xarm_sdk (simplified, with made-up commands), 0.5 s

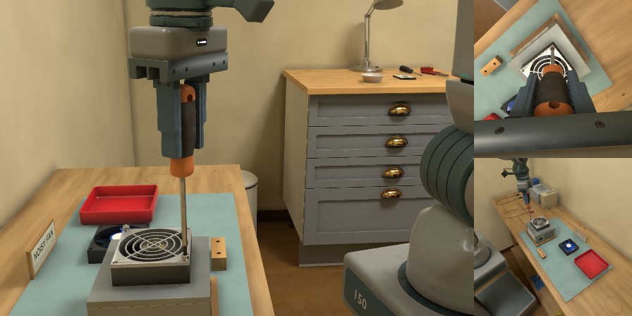R 425 -44 272, 2 -2 -100, 71 71 0, 32. Camera 504 438 408, -27 -91 -30, -96 28 0
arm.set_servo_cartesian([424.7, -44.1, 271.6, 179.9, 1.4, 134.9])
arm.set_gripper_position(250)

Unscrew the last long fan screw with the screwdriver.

arm.set_servo_cartesian([422.7, -48.7, 270.6, 180.0, 0.8, 198.8])
arm.set_gripper_position(174)
